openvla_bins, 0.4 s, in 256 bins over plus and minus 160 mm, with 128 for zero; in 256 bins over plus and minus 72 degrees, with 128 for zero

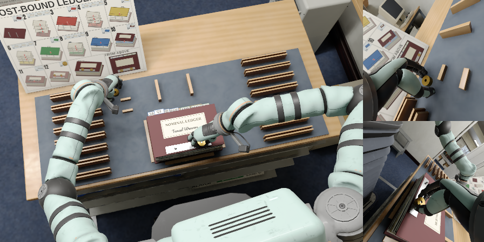R 62 64 1072, -1 33 94, -100 8 -4, 16, tips 12 25 104, 20 53 105, 5 55 105. L -225 -97 1208, 0 33 94, -31 90 -31, 37, tips 13 -14 104, 20 -64 105, 5 -64 105. Base. Camera 1132, 1 -33 -95

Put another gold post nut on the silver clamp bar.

128 128 128 128 128 128 6 129 126 129 128 128 128 128 129 128 128 128 128 128 128 128 109 128 126 128 127 130 128 128 129 127 128 128 128
